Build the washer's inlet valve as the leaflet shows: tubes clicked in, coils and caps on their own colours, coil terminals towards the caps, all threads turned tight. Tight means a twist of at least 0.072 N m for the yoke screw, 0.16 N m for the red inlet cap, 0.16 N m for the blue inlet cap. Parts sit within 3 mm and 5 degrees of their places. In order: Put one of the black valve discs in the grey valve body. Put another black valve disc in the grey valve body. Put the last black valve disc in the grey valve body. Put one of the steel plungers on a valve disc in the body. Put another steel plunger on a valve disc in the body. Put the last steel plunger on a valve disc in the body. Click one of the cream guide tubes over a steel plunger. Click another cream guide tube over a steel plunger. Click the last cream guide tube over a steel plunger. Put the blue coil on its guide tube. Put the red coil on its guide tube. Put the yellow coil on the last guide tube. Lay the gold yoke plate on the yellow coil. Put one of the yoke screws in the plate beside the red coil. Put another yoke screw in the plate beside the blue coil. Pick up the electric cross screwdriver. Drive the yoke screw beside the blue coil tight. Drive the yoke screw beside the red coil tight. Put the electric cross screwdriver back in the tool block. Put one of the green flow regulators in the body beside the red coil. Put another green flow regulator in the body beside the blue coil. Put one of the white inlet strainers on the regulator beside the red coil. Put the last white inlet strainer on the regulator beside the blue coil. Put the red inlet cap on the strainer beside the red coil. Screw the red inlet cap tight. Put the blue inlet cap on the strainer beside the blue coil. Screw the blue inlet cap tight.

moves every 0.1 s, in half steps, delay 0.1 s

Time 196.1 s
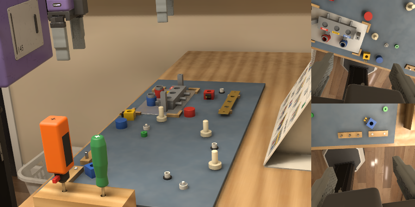C520 R448570524500600500481500402094e378538484 L504568603500600500480500402094e445504662

hold
L499502502
L497508505501502503500
L493522512499506509500e516512520
L487538520498512515500e531522536
L482556529497516519500e546534555
L478568538495522523500e555546570
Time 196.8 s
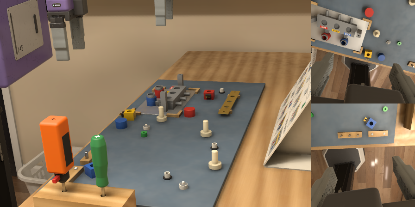C520 R448570524500600500481500402094e378538484 L502572606494600499476498403094e448507666

L472578548493526526500e560560585
L468582555487530528500e559576601
L467584564484530525500e556592613
L469582575482530522500e546606626
L474580586481528514500e532618633
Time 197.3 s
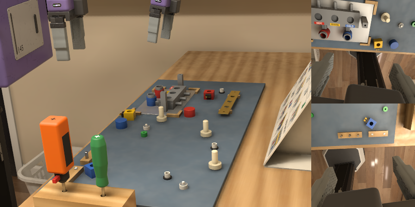C520 R448570524500600500481500402094e378538484 L497589617476597495459485410094e460522686

L480576599480526509500e514626639
L487574610481520500500e492628639
L494570622483514494500e470626637
L498566634488508485500e448616631
L502558643495504482500e427598624
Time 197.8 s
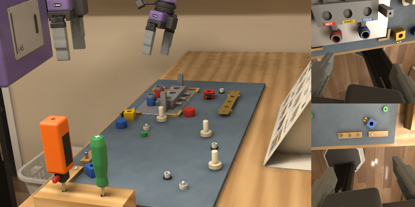C520 R449570524500600500481500402094e378538484 L494603638475596486447474419094e459547714

L502552650502498478500e412580613
L500542654508494477500e408566598
L498534650513492475500e405550587
L493524642518492478500e410532568
Re498502499 L491518627520492480500e416520554
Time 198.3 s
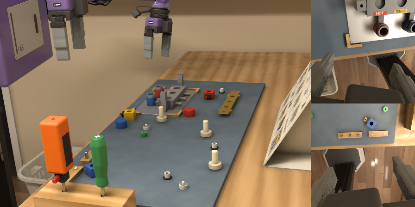C520 R448570524500600500481500402094e378538484 L495612668491599489446486417094e441560734

L489510607520494484500e430512536
L493504583517496487500
L494502555513496491500
L498500529508498495500
R500500500
